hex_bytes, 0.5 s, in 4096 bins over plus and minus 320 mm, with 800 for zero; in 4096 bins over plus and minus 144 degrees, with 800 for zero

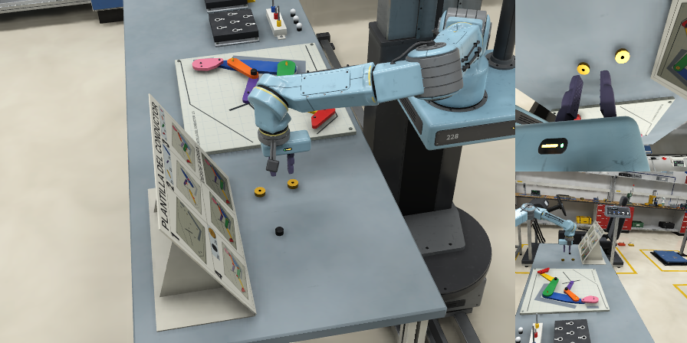R -6 983 1194, 0 100 -1, -99 0 -16, 28. Base. Camera 1061, -3 64 77, 100 5 0

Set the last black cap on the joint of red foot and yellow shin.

A1888388E8008008009C6800800800
